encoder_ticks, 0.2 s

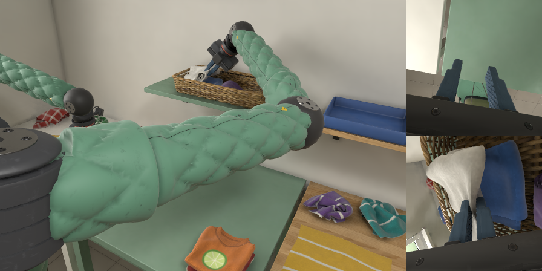R joints 82 24 -69 70 -78 70 41, 995 9 1235, 11 65 -75, 4 -76 -65, 8. L joints 92 57 -110 134 -109 75 -100, 554 212 1002, 9 0 -100, -1 -100 0, 34. Torso joints 797. Base. Camera -31 -546 1558, 77 43 -46, 50 -87 3
2980,2323,1264,2843,1157,2847,2519,8,3089,2696,797,3577,813,2903,909,34,797,0,0,2048

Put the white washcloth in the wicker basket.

2992,2326,1246,2839,1143,2872,2521,4,3089,2696,797,3577,813,2903,909,34,797,0,0,2048
